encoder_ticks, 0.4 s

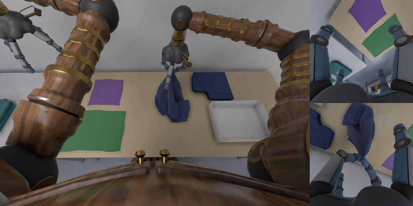R joints 41 85 -89 116 85 -93 4, 602 -119 1154, 0 0 -100, 34 94 0, 0, tips 0 -11 173, 122 0 175, 1 9 172, -116 0 177. L joints -17 94 81 98 -95 -98 8, 626 548 1275, 0 0 -100, 0 -100 0, 195, tips 0 110 179, 110 0 179, 0 -110 179, -110 0 179. Torso joints 480. Base. Camera 104 -2 1705, 46 -1 -89, -3 -100 0
2520,3016,1036,3367,3021,992,2093,0,0,-11,173,122,0,175,1,9,172,-116,0,177,1856,3119,2969,3160,964,928,2143,195,0,110,179,110,0,179,0,-110,179,-110,0,179,480,0,0,2048

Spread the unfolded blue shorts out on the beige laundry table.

2526,3064,1104,3379,3098,952,2232,0,0,7,161,122,0,174,0,-17,152,-116,0,177,1856,3121,2967,3160,963,927,2143,195,0,110,179,110,0,179,0,-110,179,-110,0,179,478,0,0,2048
